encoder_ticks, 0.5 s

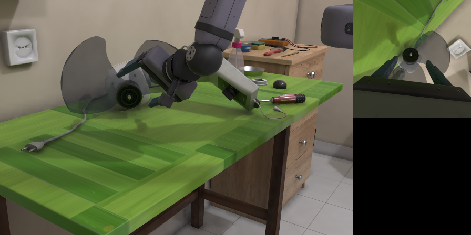R joints -55 70 90 -98 62 -151, 545 271 91, 87 -29 -41, 50 50 71, 100. Torso joints 840. Camera -104 1023 336, 55 -78 -31, -81 -58 1
1427,2842,3074,939,2749,334,100,840

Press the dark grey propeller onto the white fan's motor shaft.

1338,2725,3147,1049,2782,280,128,840
